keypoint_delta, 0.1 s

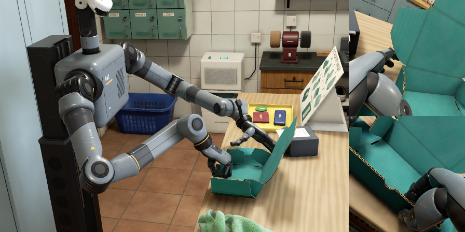R 110 812 1341, -9 100 2, 98 9 -18, 0, tips 16 39 122, 24 53 123, 6 51 123, -14 42 57. L 252 784 1459, -30 48 -83, -95 -22 22, 96, tips 17 37 106, 32 -130 106, 6 -131 108, -21 -131 104. Base. Camera 1688, -2 39 92, 100 5 0

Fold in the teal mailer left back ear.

R501512501496500500496501500t505530485i499485493m500486492r500500500 L490502491500501500500500499t500500500i500501500m500500500r500501500
